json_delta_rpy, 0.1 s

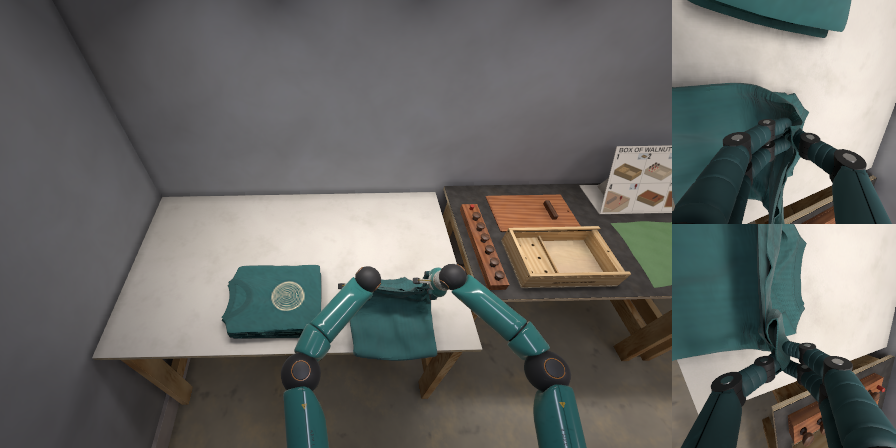R 737 -102 173, 41 2 -91, 91 1 41, 0, tips 0 -7 145, 12 6 147, -12 4 147. L 731 124 165, 39 0 -92, 92 1 39, 0, tips 0 13 144, 12 0 146, -12 0 146. Base. Camera 137 210 1201, 65 0 -76, 0 -100 -1

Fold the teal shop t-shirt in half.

{"right": {"position": {"x": -10.3, "y": -0.5, "z": 12.5}, "rotation": {"roll": 0.1, "pitch": 1.3, "yaw": 0.0}}, "left": {"position": {"x": -10.0, "y": 0.1, "z": 12.6}, "rotation": {"roll": -0.1, "pitch": 1.1, "yaw": 0.0}}}
